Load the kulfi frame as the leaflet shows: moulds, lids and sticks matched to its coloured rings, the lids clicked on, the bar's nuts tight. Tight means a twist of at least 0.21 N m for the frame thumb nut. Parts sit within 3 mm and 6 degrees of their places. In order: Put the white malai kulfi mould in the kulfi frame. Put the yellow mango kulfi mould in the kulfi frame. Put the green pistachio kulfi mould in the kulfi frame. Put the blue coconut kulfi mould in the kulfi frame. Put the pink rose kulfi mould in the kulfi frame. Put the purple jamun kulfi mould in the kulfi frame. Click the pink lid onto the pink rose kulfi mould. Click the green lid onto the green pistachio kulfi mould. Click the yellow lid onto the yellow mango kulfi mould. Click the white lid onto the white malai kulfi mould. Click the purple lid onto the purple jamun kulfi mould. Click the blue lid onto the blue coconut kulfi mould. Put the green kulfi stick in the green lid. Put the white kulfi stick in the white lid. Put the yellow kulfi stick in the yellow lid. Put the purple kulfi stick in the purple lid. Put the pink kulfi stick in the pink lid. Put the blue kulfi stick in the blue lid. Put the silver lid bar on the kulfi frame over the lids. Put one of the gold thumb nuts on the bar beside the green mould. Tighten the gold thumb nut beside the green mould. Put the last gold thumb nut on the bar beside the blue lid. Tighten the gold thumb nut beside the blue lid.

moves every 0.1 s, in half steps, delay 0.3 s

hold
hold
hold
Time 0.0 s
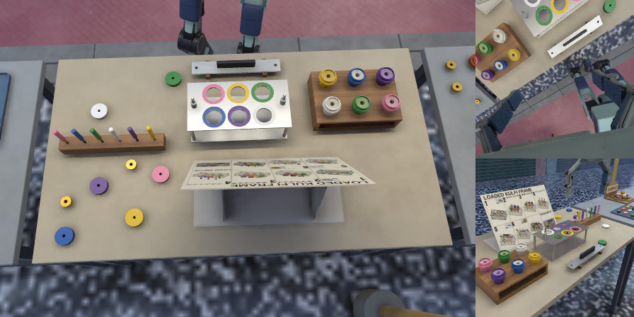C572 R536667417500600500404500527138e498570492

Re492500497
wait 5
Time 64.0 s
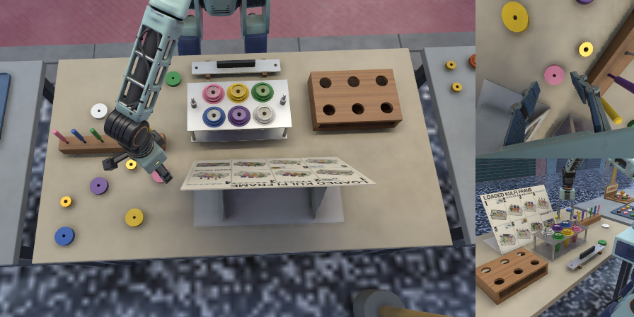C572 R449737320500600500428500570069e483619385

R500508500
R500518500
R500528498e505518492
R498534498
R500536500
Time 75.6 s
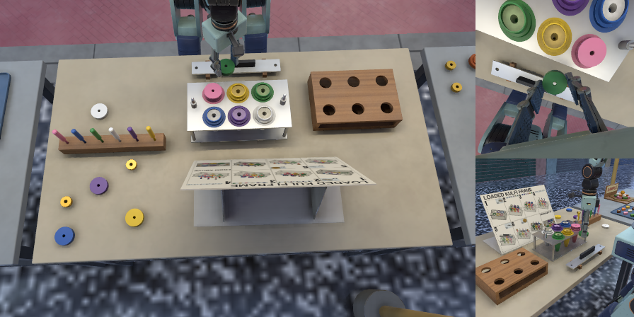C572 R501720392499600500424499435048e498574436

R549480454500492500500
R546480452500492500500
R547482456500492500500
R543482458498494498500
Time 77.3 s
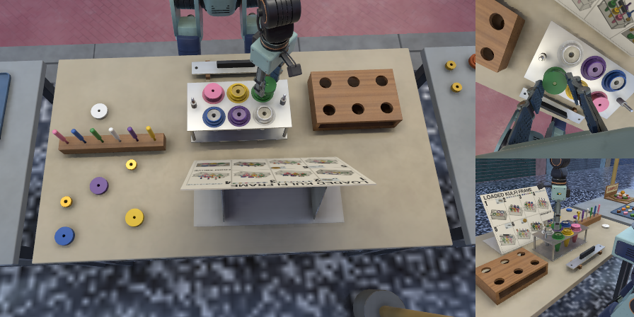C572 R524712372500600500433500426048e507577430

R500526500
R500524500
R500520500
R500512500
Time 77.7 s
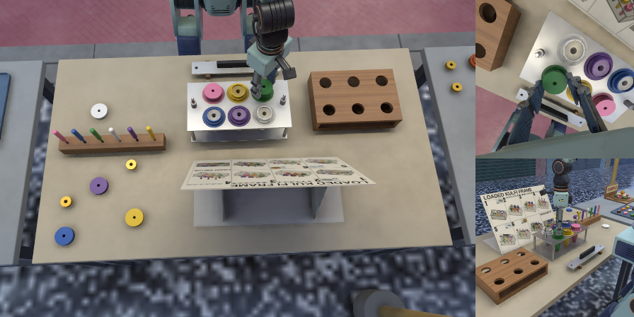C572 R523719374500600500433500426048e508579426

hold
R502512498500500500500
hold
hold
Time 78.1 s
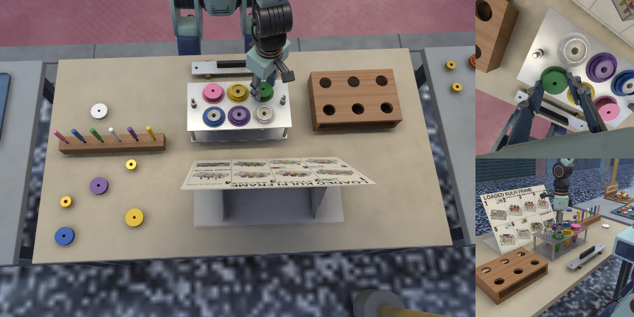C572 R522722374500600500433500426048e508581424

R502512498500500500514
R502512498500500500512
hold
R500500500
hold
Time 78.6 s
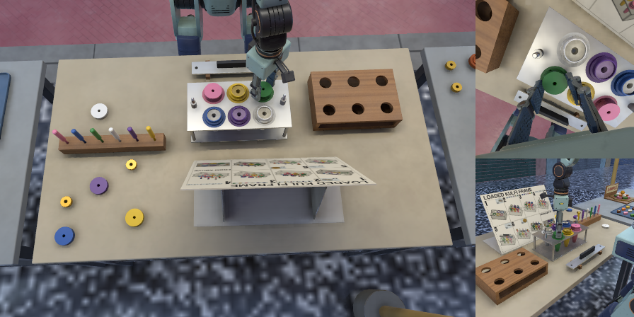C572 R522722374500600500433500426049e508581424

hold
R500500500
hold
hold
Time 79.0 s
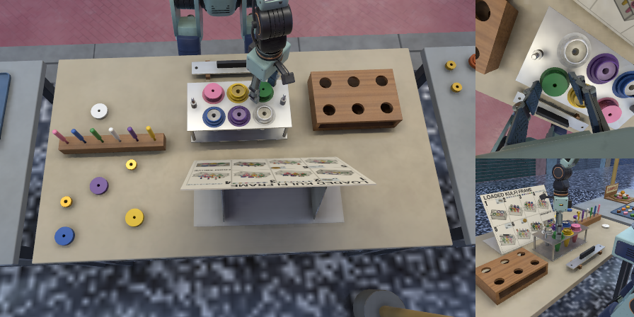C572 R522724374500600500433500426061e509581423

R500488500
R500474500
R498456498
R495446492
R484454473
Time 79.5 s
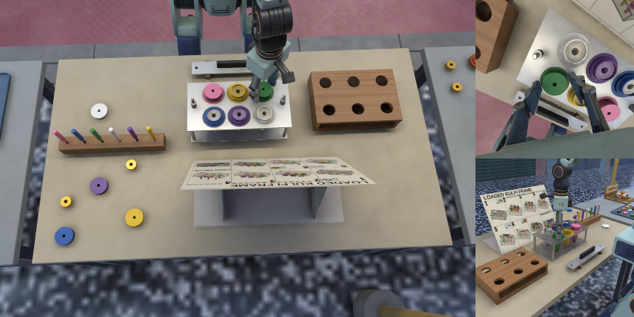C572 R522721374500600500433500426061e508580425

R472472452
R463494433
R456508421
R451512418
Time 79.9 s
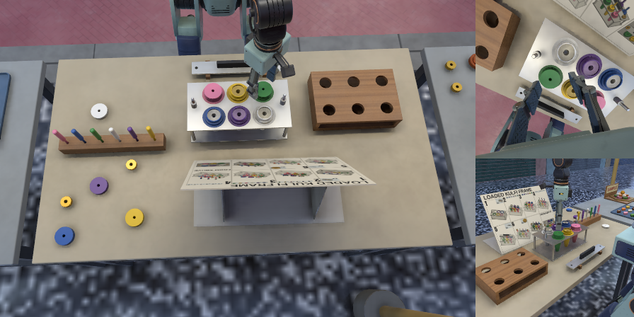C572 R520712370500600499433500426061e505577430

R451512416
R453510419
R456510423
R467508444
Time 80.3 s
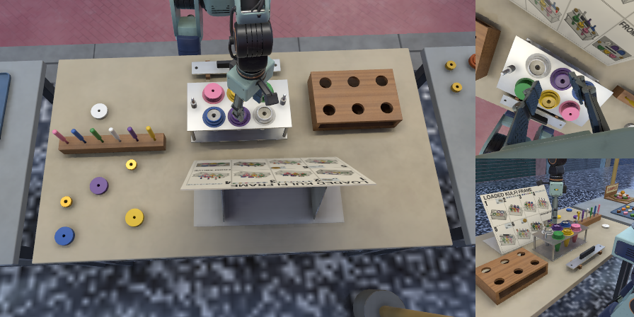C572 R510713353500600501433501426061e503582419

R479506466
R491502485
hold
hold
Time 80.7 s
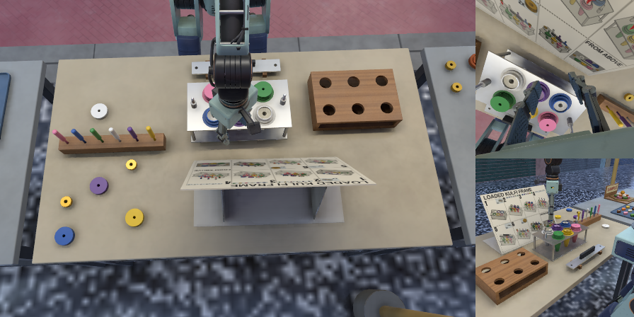C572 R501715339501600501433501426061e500590408

hold
hold
hold
B500499500
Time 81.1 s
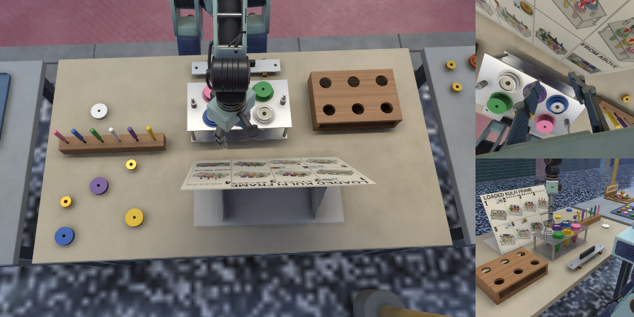C572 R501715338500600500433500426061e499591407

B500495500
B502489500
B504484500
R498500498 B505479500
B505474501
B506470501
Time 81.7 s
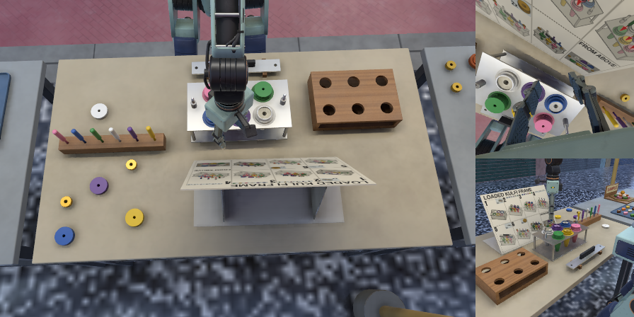C572 R499715337500600500433500426061e497590407

B507468501
B508466501
B508465501
B508465501
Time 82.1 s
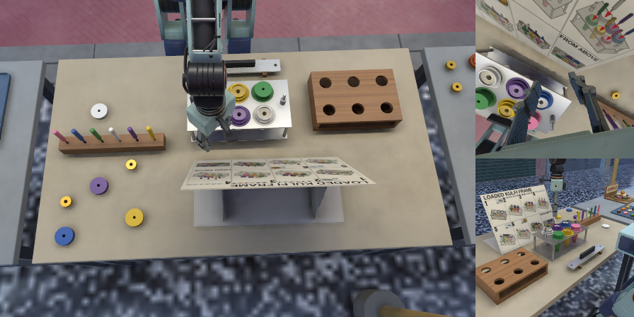C572 R488715335500600500433500426061e486590404

B507466501
R502500500 B507466501
B507468500
B507472500
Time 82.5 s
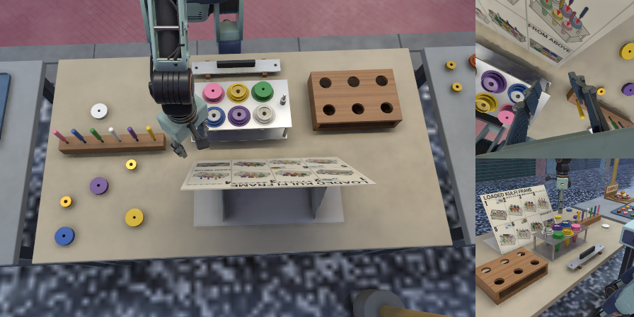C572 R473715330500600500433500426061e471590400

B505476501
B504481501
B503486500
B502491500
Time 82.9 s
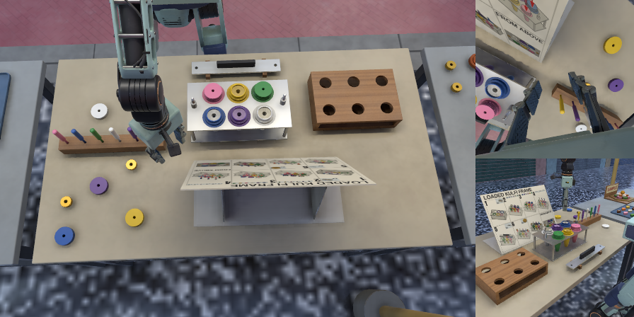C572 R459715327500600500433500426061e458590397

hold
hold
hold
hold
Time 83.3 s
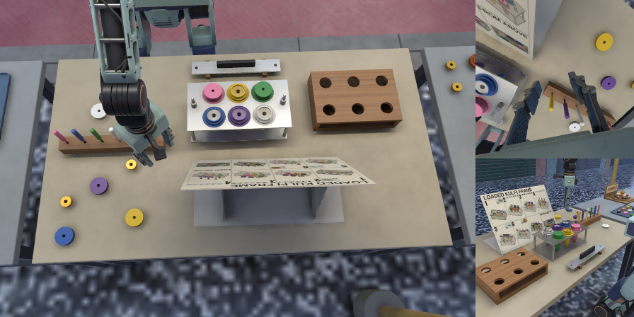C572 R453715325500600500433500426061e451590395

hold
R495506490
R488514475500500500508
R474528456
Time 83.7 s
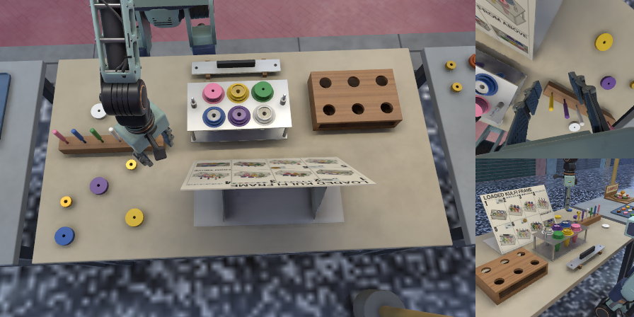C572 R453715325500600500433500425061e451590395

R465538439
R462542429
R460544425
R458546423
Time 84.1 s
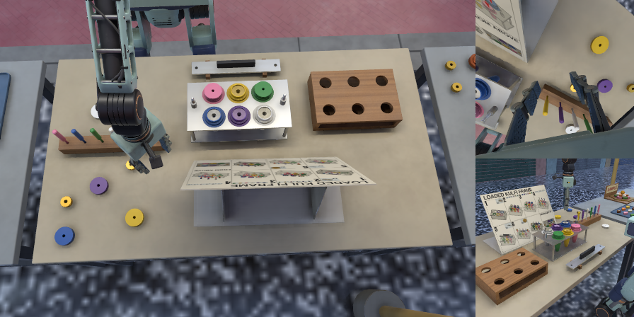C572 R450718320500600500433500425069e450595390

R460544425498498500500
R460544427
R465540433
R474530450
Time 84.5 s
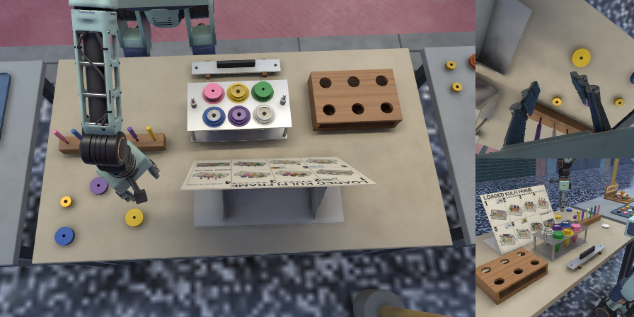C572 R440729302500600501434501425069e444614375

R483518467
R491508485
hold
hold
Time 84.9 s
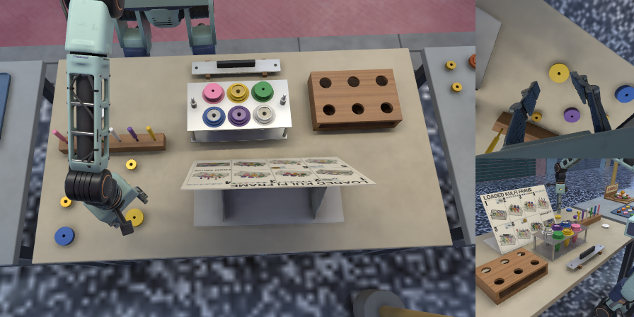C572 R434736290500600501434501425069e440628369

hold
R502508500
R502518500
R500528502
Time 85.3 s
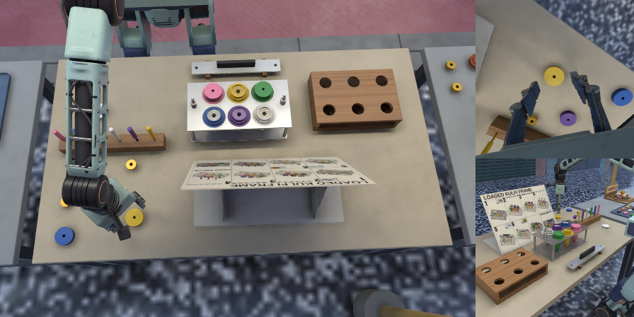C572 R433737288500600500434500425069e439630368

R500534502
R500534502
R500530500
R500520500
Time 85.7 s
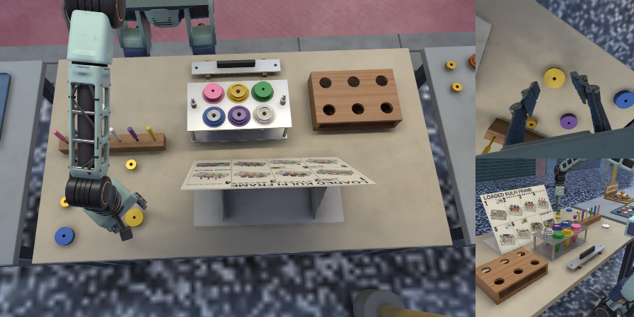C572 R433741288500600500434500425069e439632367

R500514500
hold
hold
R500498500498500500472
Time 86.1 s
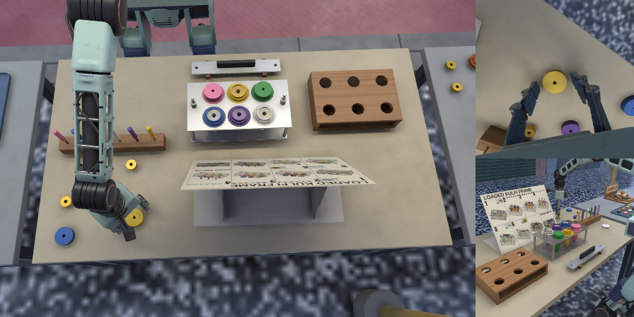C572 R433747289500600500434500425069e439636366

R500500500
R500500500500500500500
hold
hold
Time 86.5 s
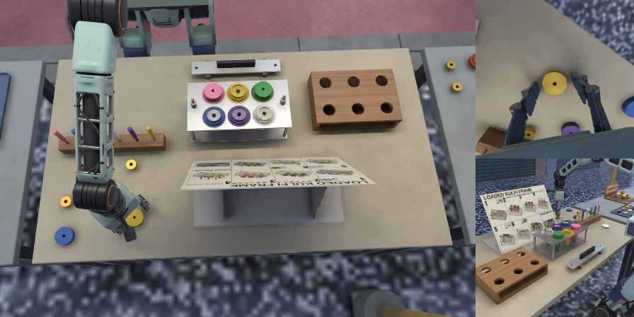C572 R433748289500600500434500425068e439636366

hold
hold
hold
R500488500
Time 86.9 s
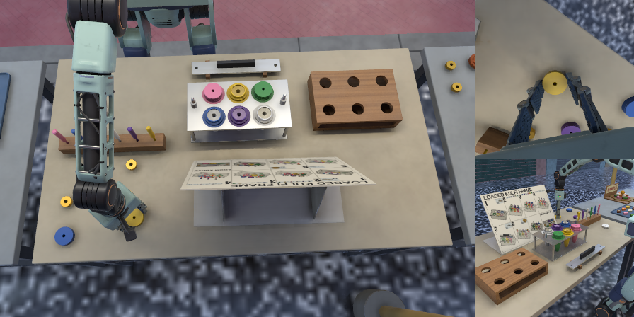C572 R433748289500600500434500425049e439636366

R500472500
R500446500
R502430504
R511426513
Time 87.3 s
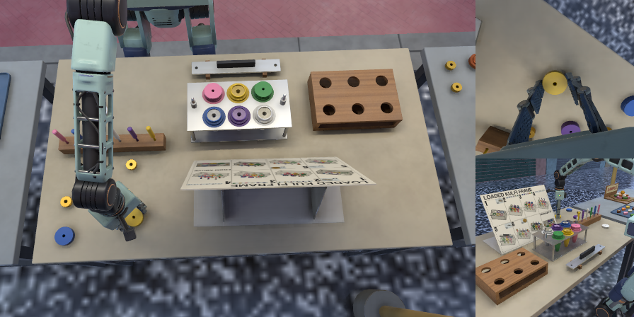C572 R433746289500600499434500425048e439635367

R522436526
R542454547
R561468565
R570478577e546430545
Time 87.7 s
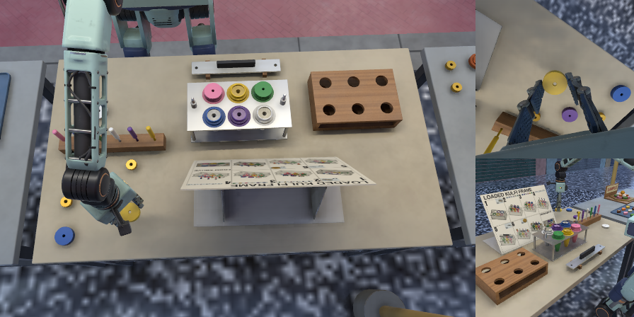C572 R434732291500600499434499425048e440625370

R570482577
R573484581
R572482579502498500500
R572482579
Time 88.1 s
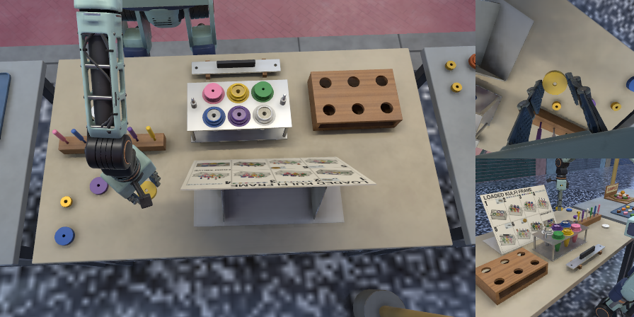C572 R447725305500600499434499425048e447609379

R573482581
R573484581
R570484579
R570482579
